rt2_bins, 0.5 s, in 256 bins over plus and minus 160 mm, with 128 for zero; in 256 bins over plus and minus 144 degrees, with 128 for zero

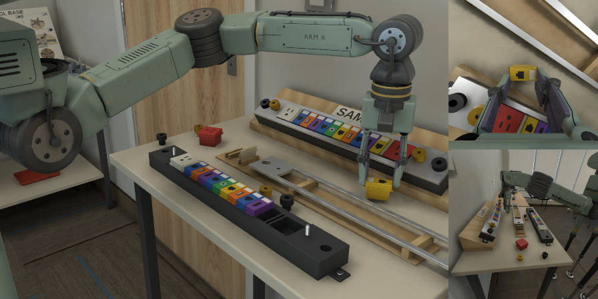R 729 -301 51, 0 0 -100, -52 86 0, 43. Base. Camera 51 -738 438, 55 73 -40, 80 -61 -2

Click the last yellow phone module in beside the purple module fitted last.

0 64 140 162 128 128 90 183 128 128 128
